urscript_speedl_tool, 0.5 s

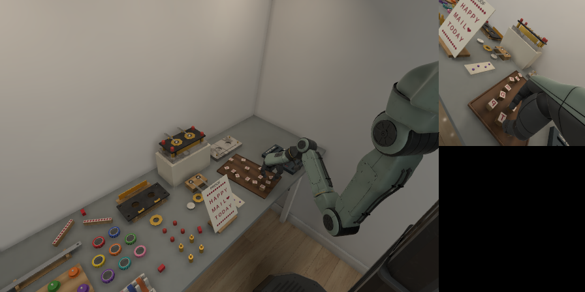R 305 863 864, 0 100 0, -91 0 40, 14, tips 20 33 148, 20 80 150, 8 52 90, -13 49 80. Base. Camera 931, 3 62 79, 100 -5 0

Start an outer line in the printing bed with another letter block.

speedl(in_tool([0.005, 0.001, 0.060, 0.01, 0.00, 0.01]), a=5)
rq_move(223)
set_thumb([0.000, 0.000, 0.000])
set_index([0.000, 0.000, 0.000])
set_middle([0.000, 0.000, 0.000])
set_ring([0.000, 0.000, 0.000])
set_base([0.000, 0.000, 0.000])
